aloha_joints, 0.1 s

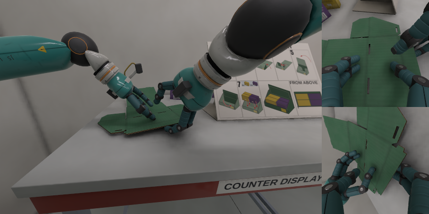R joints 116 52 -106 125 -150 41 87, 476 35 47, 48 54 -69, -47 -51 -72, 67, tips 0 -42 146, 12 42 146, -12 42 147. L joints 60 58 -37 111 -104 59 -106, 527 91 33, 31 -60 -74, -93 -36 -9, 65, tips 0 41 146, 12 -41 146, -12 -41 147. Torso joints 432. Base. Head 7 19. Camera 196 11 160, 94 11 -32, 12 -99 0
[1.052, 1.012, -0.654, 1.938, -1.814, 1.032, -1.850, 0.51, 0.000, 0.041, 0.146, 0.012, -0.041, 0.146, -0.012, -0.041, 0.147, 2.024, 0.900, -1.851, 2.181, -2.617, 0.710, 1.513, 0.53, 0.000, -0.042, 0.146, 0.012, 0.042, 0.146, -0.012, 0.042, 0.147, 0.432, 0.000, 0.000, 0.000, 0.120, 0.328]

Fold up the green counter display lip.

[1.040, 1.004, -0.663, 1.931, -1.828, 1.021, -1.856, 0.54, 0.000, 0.044, 0.146, 0.012, -0.041, 0.146, -0.012, -0.041, 0.147, 2.028, 0.899, -1.851, 2.181, -2.613, 0.709, 1.512, 0.51, 0.000, -0.042, 0.146, 0.012, 0.040, 0.146, -0.012, 0.039, 0.147, 0.432, 0.000, 0.000, 0.000, 0.120, 0.328]
